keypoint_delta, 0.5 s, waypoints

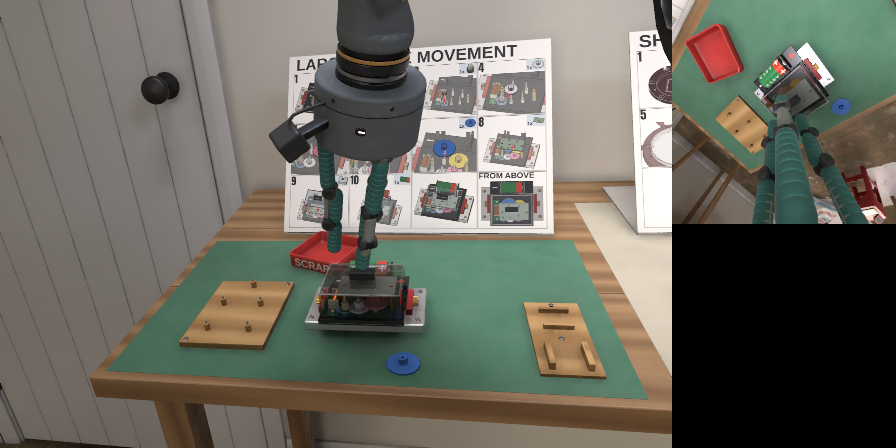R -3 264 536, -14 96 26, 97 18 -16, 31. Base. Camera 1168, -4 41 91, 100 9 0

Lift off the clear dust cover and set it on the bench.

R481526534535519441536500438 B500500500
